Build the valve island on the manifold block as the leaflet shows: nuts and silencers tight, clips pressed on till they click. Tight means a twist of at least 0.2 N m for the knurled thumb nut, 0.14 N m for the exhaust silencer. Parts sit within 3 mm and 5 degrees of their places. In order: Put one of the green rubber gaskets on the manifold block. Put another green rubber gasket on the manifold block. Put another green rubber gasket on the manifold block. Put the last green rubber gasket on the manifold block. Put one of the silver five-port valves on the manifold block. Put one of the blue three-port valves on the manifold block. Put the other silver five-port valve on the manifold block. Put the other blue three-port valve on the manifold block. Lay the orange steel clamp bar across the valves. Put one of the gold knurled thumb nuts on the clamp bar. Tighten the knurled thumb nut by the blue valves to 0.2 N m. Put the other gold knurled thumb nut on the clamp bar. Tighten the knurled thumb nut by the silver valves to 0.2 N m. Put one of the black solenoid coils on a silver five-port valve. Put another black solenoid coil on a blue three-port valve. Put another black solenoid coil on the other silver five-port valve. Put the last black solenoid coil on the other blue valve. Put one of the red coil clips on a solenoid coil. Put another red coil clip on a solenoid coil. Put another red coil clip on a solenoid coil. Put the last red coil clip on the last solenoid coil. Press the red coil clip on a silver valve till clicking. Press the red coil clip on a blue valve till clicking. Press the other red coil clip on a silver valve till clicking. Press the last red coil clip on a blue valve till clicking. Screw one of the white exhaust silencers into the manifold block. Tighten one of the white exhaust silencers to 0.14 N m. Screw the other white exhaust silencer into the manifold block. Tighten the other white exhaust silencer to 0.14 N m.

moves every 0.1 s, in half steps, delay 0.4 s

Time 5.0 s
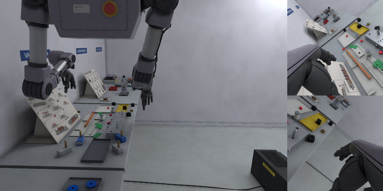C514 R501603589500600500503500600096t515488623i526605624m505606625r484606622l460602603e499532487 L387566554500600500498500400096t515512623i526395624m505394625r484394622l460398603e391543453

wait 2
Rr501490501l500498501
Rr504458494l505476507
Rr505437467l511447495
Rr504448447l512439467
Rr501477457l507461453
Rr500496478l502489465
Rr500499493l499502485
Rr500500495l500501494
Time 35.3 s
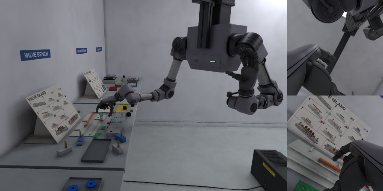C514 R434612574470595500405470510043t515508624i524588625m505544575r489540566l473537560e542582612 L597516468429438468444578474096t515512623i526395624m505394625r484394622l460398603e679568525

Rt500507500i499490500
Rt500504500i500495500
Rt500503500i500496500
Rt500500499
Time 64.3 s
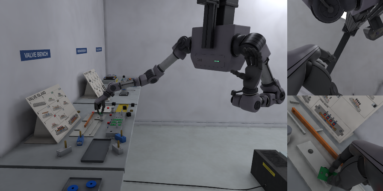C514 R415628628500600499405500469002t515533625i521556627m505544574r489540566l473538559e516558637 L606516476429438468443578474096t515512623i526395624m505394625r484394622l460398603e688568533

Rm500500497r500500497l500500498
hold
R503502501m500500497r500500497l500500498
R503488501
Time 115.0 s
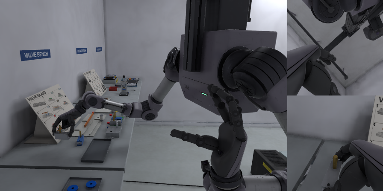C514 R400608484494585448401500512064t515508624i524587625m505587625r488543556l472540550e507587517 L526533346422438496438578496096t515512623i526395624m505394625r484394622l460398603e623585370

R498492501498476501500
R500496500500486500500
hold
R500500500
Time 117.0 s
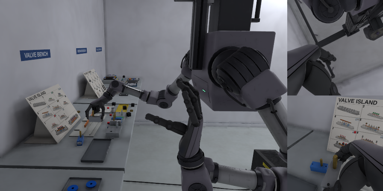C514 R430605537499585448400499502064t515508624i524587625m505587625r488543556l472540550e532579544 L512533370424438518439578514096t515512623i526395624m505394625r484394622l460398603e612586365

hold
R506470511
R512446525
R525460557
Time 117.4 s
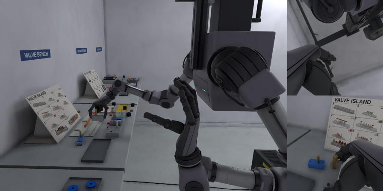C514 R432605539498585448400499503064t515508624i524587625m505587625r488543556l472540550e536579545 L512533370424438519440578515096t515512623i526395624m505394625r484394622l460398603e611585364

R540486585
R547498597
R549500601
R546500596
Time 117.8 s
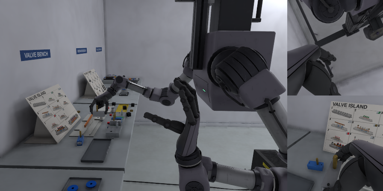C514 R434598543498585448400499503064t515508624i524587625m505587625r488543556l472540550e537576549 L512533370424438519440578515096t515512623i526395624m505394625r484394622l460398603e611585364

R544500597
R545504598
R544512592
R533544569
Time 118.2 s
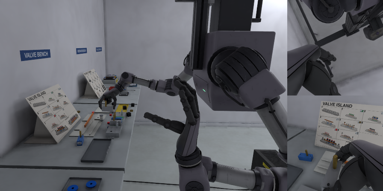C514 R444598565498585448400499503064t515508624i524587625m505587625r488543556l472540550e546564563 L512533371424438520440578515096t515512623i526395624m505394625r484394622l460398603e611585364

R519576542
R506582515
R501570502
R499540498
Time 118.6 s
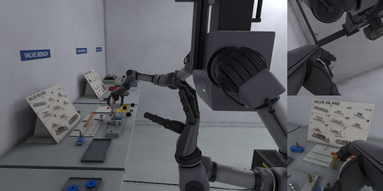C514 R453600585498585448400499503064t515508624i524587625m505587625r488543556l472540550e549555569 L512533371424438520440578515096t515512623i526395624m505394625r484394622l460398603e611585364

hold
hold
hold
R500506504
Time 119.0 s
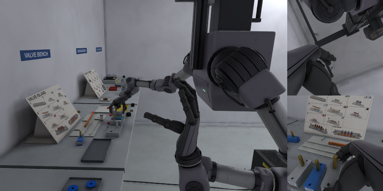C514 R455616589498585447400499503064t515508624i524587625m505587625r488543556l472540550e542560564 L512533370424438519440578515096t515512623i526395624m505394625r484394622l460398603e611585364

R501514506499498498500
R501514502
R500510500
R500510500
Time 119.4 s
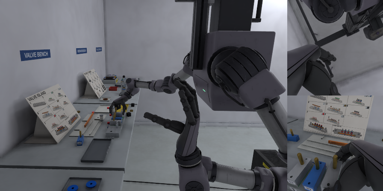C514 R455617589498585448400499503064t515508624i524587625m505587625r488543556l472540550e541561564 L512533370424438519440578515096t515512623i526395624m505394625r484394622l460398603e611585364

R498508501
hold
hold
hold
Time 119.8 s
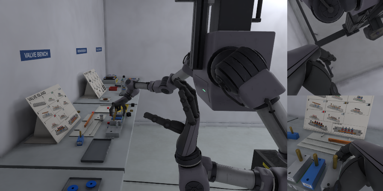C514 R455620589499585447400500502064t515508624i524587625m505587625r488543556l472540550e537561562 L512533370424438519440578515096t515512623i526395624m505394625r484394622l460398603e611585364

R500508500
R500512500
R500508500
R500502500
hold
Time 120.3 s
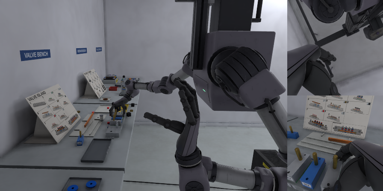C514 R455621589499585447400500502064t515508624i524587625m505587625r488543556l472540550e536561562 L512533370424438519440578515096t515512623i526395624m505394625r484394622l460398603e611585364

hold
Rt502520498i499490500m500490499
Rt501507500i500497500m500497500
Rt500499500i500501500m500501500
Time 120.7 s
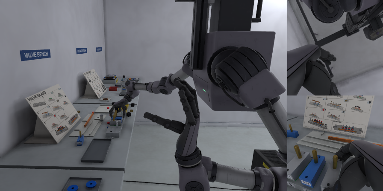C514 R455622589499585447400500502064t515508624i524587625m505587625r488543556l472540550e535561561 L512533370424438519440578515096t515512623i526395624m505394625r484394622l460398603e611585364

hold
Ri500501500m500501500
Rt500499500i500501500m500501500
Rt500498500i500503500m500503500
Rt500492500i501506500m500506500r500499503l500499503
Rt500494500r500498506l500499504
Rt500496500i500502500m500502500r500497507l500499504
R500496500t500501500i500499500m500499500r500499506l500499505
R498474501t500501500r500500504l500499504
R499448503l500499504
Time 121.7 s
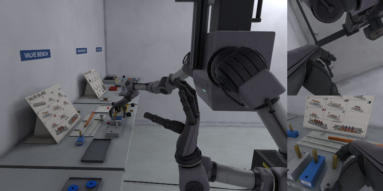C514 R455622589499585447400500502074t515503624i525592625m505592625r488543557l472540551e535561561 L512533370424438519440578515096t515512623i526395624m505394625r484394622l460398603e611585364

R501426502
R499416498500502500500r500500501
R490434482504512500500
R481464465509524500500
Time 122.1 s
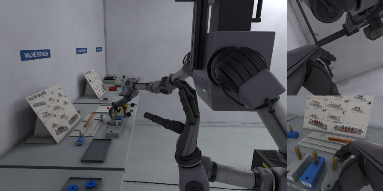C514 R455620589499585447400500502079t515500624i525594625m505594625r489540564l473538557e537561562 L512533370424438519440578515096t515512623i526395624m505394625r484394622l460398603e611585364

R477488451511530499500
R474496448512532498500
R472498449512534498500
R471500447510534497500
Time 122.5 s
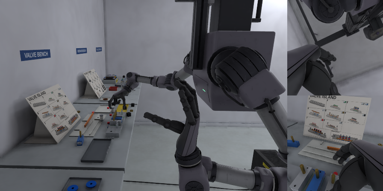C514 R454604588497586450400500506079t515500624i525594625m505593625r489541566l473538559e547556568 L512533371424438519440578515096t515512623i526395624m505394625r484394622l460398603e611585364

R471500447510534497500
R469498451511534496500
R470500455512534493500
R469500453512534493500
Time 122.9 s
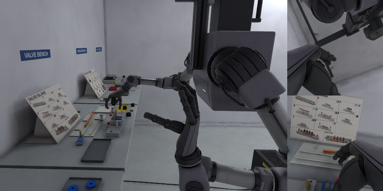C514 R448603578488591460405501530079t515500624i525594625m505593625r489541566l473538559e557559568 L512533371424438519440578515096t515512623i526395624m505394625r484394622l460398603e611585364

R470500450511532491500
R470502450510532490500
R469502453510534490500
R469502451509534488500
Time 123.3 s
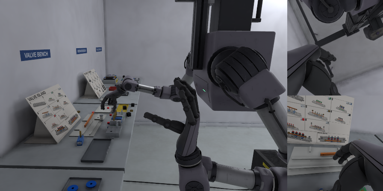C514 R442602567482594472415500553079t515500624i525594625m505593625r489541566l473538559e551575556 L512533371424438519440578515096t515512623i526395624m505394625r484394622l460398603e611585365

R469502451507534487500
R468502449507534487500
R469502448508532486500
R469502448507532484500
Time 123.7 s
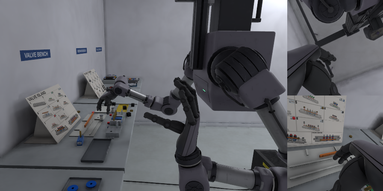C514 R436602557482597484432499573079t515500624i525594625m505593625r489541566l473538559e536587533 L512533370424438519440578515096t515512623i526395624m505394625r484394622l460398603e611586365

R469502451506532485500
R467502452504534486500
R469504451504534486500
R470506455504530486500
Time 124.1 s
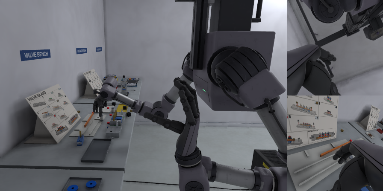C514 R429602547487599493453500588079t515500624i525594625m505593625r489541566l473538559e520587511 L512533370424438519440578515096t515512623i526395624m505394625r484394622l460398603e611586365

R480526468501520490500
R492542486500508496500
R501534497
hold
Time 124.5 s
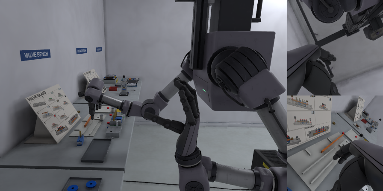C514 R423603537496600499477500597079t515500624i525594625m505593625r489541566l473538559e507579497 L512533370424438519440578515096t515512623i526395624m505394625r484394622l460398603e611585365

hold
hold
B501501500
B504509500
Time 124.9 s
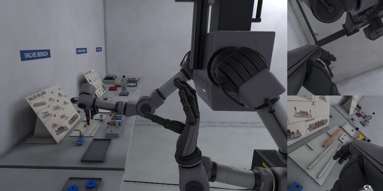C514 R421609532501600500487500599079t515500624i525594625m505593625r489541566l473538559e503575494 L512533370424438519440578515096t515512623i526395624m505394625r484394622l460398603e611585364

B511522500
B517534500
B519538500
B516533500
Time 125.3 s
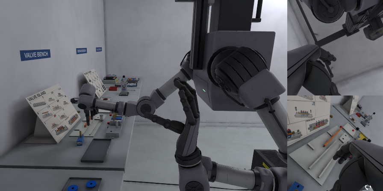C514 R420609532501600500486500599079t515500624i525594625m505593625r489541566l473538559e503575493 L512533370424438519440578515096t515512623i526395624m505394625r484394622l460398603e611585364

B509519500
hold
hold
hold
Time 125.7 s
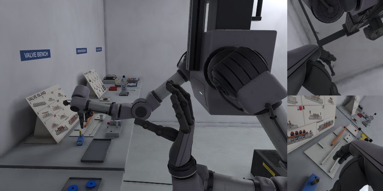C514 R413609519500600499486501599079t515500624i525594625m505593625r489541566l473538559e496575481 L505533357424438519440578515096t515512623i526395624m505394625r484394622l460398603e604585352

hold
hold
hold
hold
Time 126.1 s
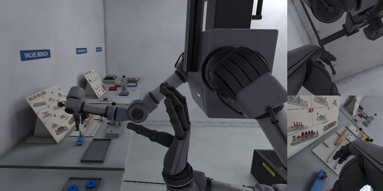C514 R411609515501600500486500599079t515500624i525594625m505593625r489541566l473538559e494575476 L503533353424438520440578515096t515512623i526395624m505394625r484394622l460398603e602585347

R499526498t500498500i500502500m500502500
R498550496
R500562496m500502500
R500562496501500502500
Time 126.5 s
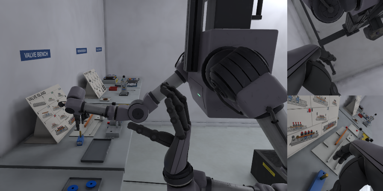C514 R411609515501600500486500599079t515500624i525594625m505593625r489541566l473538559e494575476 L503533353424438519440578515096t515512623i526395624m505394625r484394622l460398603e602585347

R499556498
R500550500
R500536500
R500524500
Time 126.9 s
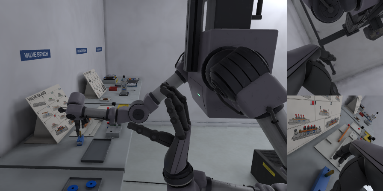C514 R411618514501600500486500599082t515498624i525595625m505595625r489541566l473538559e495576476 L503533353424438519440578515096t515512623i526395624m505394625r484394622l460398603e602585347

R500512500
hold
hold
Rt500502500i500498500m500499500
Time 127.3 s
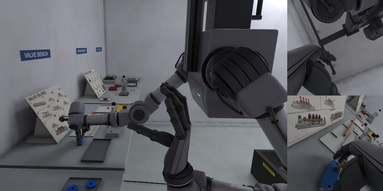C514 R411629514500600500486500599083t515498624i525595625m505595625r489541566l473538559e495576476 L503533353424438519440578515096t515512623i526395624m505394625r484394622l460398603e602585347

Rt500506500i499495500m500495500
Ri499495500
Rt500505500i499495500m500495500
Rt500505500i499495500m500495500
Rt500505500i499495500m500495500
Rt500505500i500500501m500495500
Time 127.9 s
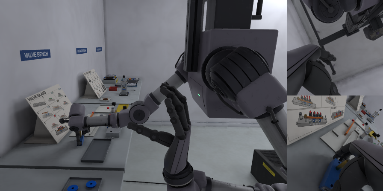C514 R411630514500600500486500599079t515500624i525593625m505594625r489541566l473538559e495576476 L503533353424438519440578515096t515512623i526395624m505394625r484394622l460398603e602585347

Ri500498500m500498499
Rt500514500i499492500m500494499r500500498l500500498
Rt501524498i499488499m500489498r500500497
Rt501526497i499488499m500488498l500500497
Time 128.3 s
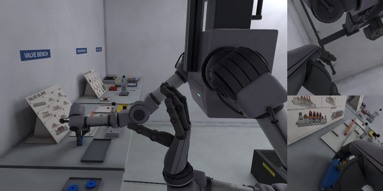C514 R411630514500600500486500599067t515506624i524588625m505588626r489541566l473538559e495576476 L503533353424438519440578515096t515512623i526395624m505394625r484394622l460398603e602585347

Rt502527497i499487499m500487498r500500497
Rr500500497l500500498
Ri499486500l500500498
Rr500500497l500500498
R500496500
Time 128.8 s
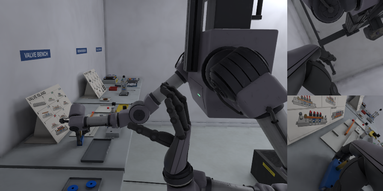C514 R411630514500600500486500599065t515508624i524587625m505587625r489541563l473538557e495576476 L503533353424438519440578515096t515512623i526395624m505394625r484394622l460398603e602585347

R500484500r500501497l500501498
R498468501
R498442501
R498418501r500501498l500501498
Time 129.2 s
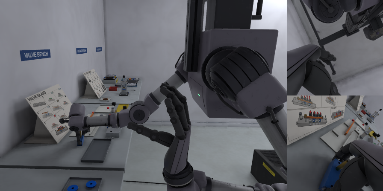C514 R411630514500600500486500599065t514507624i524587626m505587625r489541560l473538554e495576476 L503533353424438519440578515096t515512623i526395624m505394625r484394622l460398603e602585347

R500406500
R503402505500498500500
R514422529500486500500
R527446554499476498500
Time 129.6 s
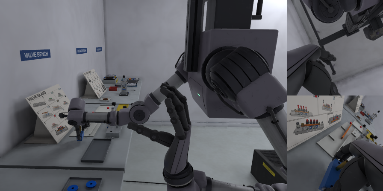C514 R411621514500600500486500599065t514507624i524587626m505587625r488542557l473539553e495577476 L503533353424438519440578515096t515512623i526395624m505394625r484394622l460398603e602585347

R539474570501470497500
R539492575500466500500
R541500574500464500500
R540500576500464500500
